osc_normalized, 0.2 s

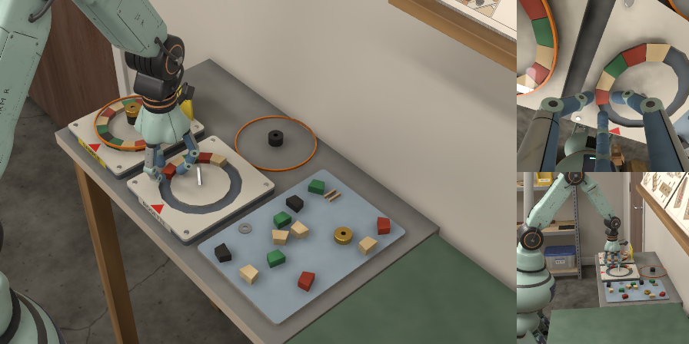R 392 154 37, -2 -1 -100, -5 -100 1, 29, tips 0 -24 147, 20 12 146, -18 11 145. Base. Camera -82 -757 1002, 43 58 -69, 80 -60 -1

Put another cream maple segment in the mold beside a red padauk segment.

[0.000, 0.000, 0.109, 0.000, 0.000, 0.000, 0.51, 0.000, -0.010, 0.000, 0.008, 0.003, 0.000, -0.012, 0.010, 0.005, 0.000, 0.000, 0.000]
